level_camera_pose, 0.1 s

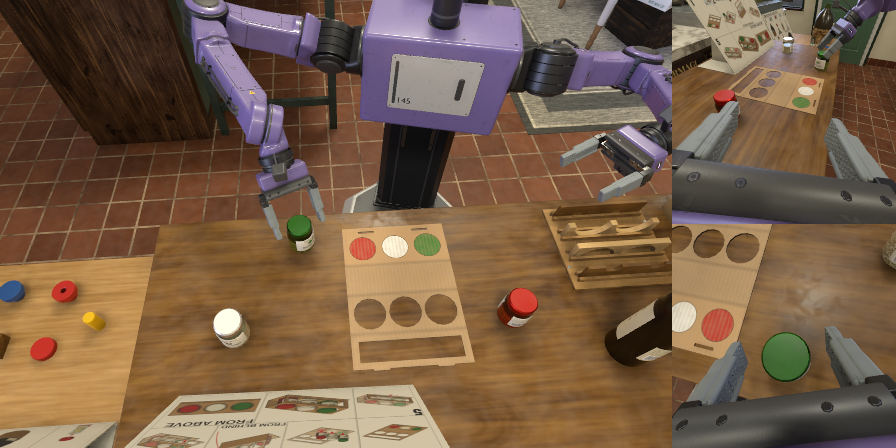R -89 710 472, 27 79 -55, -90 0 -44, 85. L 460 614 511, -90 26 -35, -33 14 94, 94. Base. Camera 793, -2 83 55, 100 2 0
R478677368527579445410500456085 L615653378410526465467514594094 B500500500

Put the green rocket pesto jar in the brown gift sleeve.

R478677368527579445410500456048
